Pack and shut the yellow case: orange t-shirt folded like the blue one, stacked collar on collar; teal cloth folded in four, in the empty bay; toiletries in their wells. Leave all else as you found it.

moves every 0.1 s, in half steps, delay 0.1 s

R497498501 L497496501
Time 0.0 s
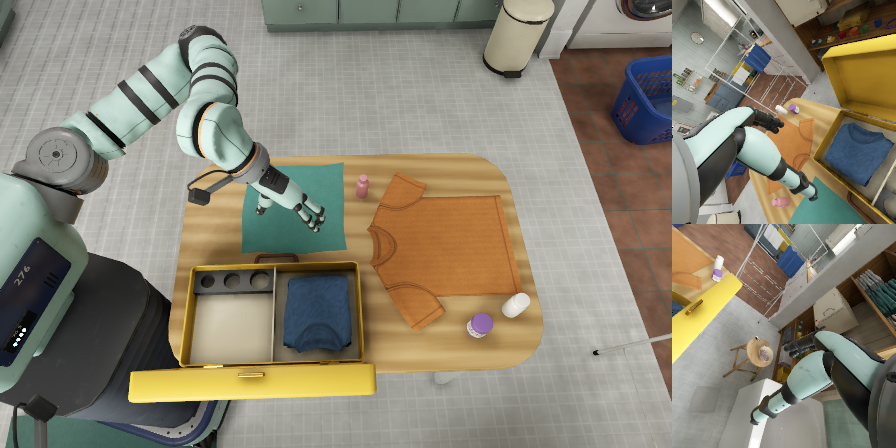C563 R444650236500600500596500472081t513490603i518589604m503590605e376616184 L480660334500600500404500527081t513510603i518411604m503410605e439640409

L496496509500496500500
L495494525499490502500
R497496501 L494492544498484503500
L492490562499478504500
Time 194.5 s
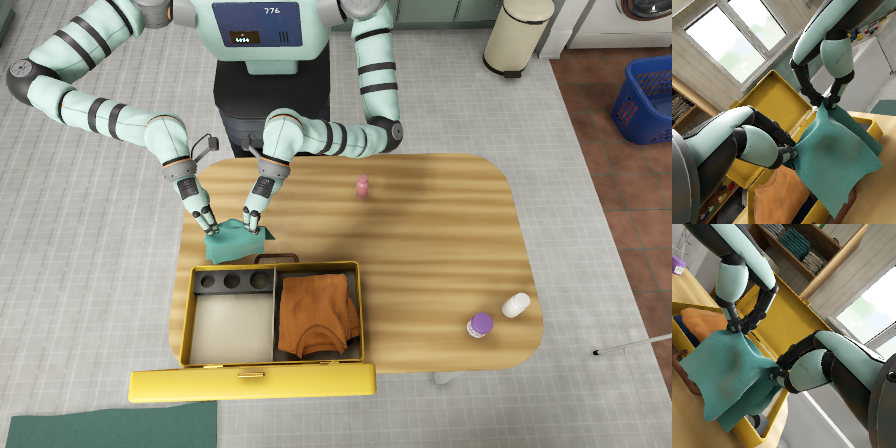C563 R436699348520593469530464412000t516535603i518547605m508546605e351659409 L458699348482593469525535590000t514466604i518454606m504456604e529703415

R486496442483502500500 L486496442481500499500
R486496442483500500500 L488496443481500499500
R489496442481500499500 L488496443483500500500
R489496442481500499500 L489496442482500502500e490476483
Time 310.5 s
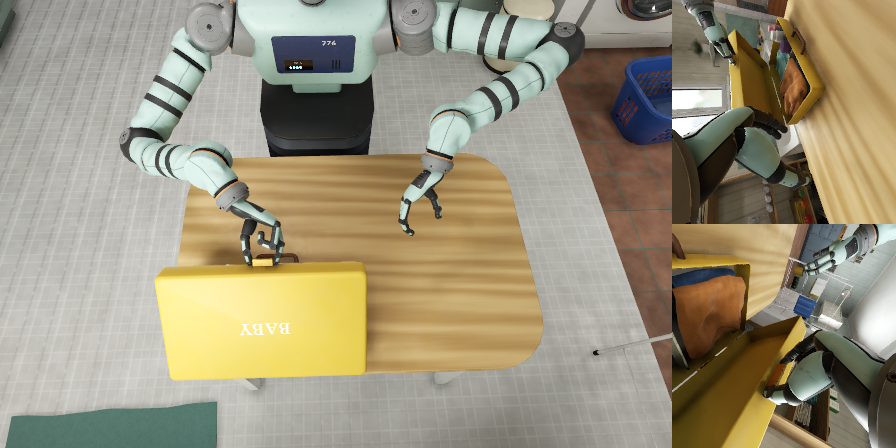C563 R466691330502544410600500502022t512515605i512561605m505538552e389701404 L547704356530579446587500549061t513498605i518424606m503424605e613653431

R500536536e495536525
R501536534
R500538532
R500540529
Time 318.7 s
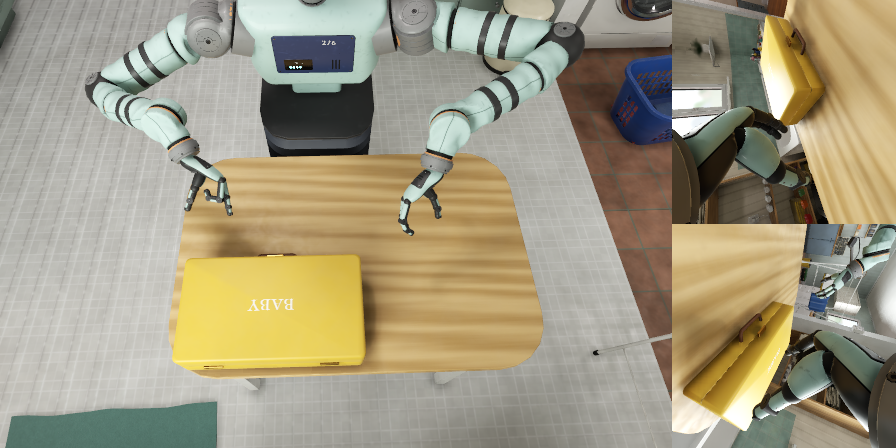C563 R432704363491561421599500489055t512493604i512585605m505536562e360698443 L547704356530579446587500549061t513498605i518424606m503424605e613653431

done
